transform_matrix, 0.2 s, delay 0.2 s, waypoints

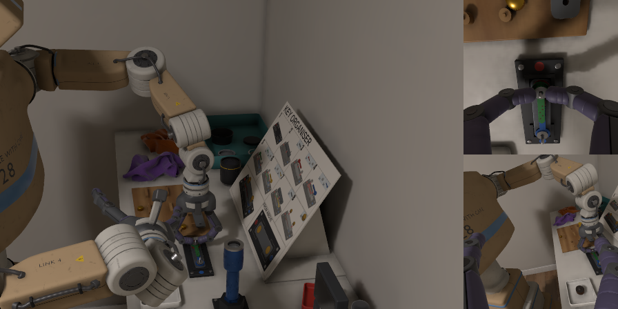R 384 -162 1131, -29 95 -7, 91 26 -33, 126, tips 0 -74 146, 0 74 147. L 451 153 839, 0 1 -100, 97 25 0, 9, tips 0 13 130, 0 -12 130. Base. Camera 587 -1134 1716, -4 90 -44, 100 6 3
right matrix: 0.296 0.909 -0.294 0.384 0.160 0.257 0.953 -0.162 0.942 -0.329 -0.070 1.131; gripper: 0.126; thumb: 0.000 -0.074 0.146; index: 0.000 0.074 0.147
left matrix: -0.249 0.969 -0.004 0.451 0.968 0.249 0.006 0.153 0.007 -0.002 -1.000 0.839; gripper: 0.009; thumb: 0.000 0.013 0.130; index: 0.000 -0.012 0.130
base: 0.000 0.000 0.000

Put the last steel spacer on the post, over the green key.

right matrix: 0.295 0.909 -0.294 0.384 0.161 0.256 0.953 -0.162 0.942 -0.328 -0.070 1.131
left matrix: -0.239 0.971 0.000 0.451 0.971 0.239 0.005 0.153 0.005 0.001 -1.000 0.839; gripper: 0.000; thumb: 0.000 0.011 0.129; index: 0.000 -0.009 0.129
base: 0.001 0.000 0.000
